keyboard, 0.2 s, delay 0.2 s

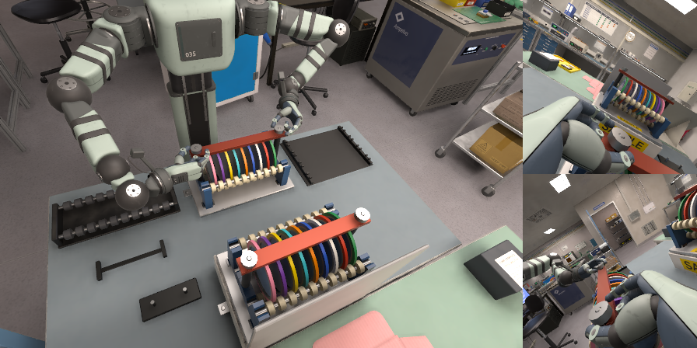R -127 552 517, 14 13 98, 99 0 -14, 25, tips 13 14 104, 12 65 106, 6 36 62, -8 33 56. L 107 552 627, -61 14 -78, -79 -1 62, 25, tips 12 -14 104, 13 -65 105, 6 -37 62, -8 -34 55. Base. Camera 734, 7 77 63, 100 -9 0

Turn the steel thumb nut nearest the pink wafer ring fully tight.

R> x10 index 0 -4 0 L> x11 thumb 1 -3 0 index 0 3 0
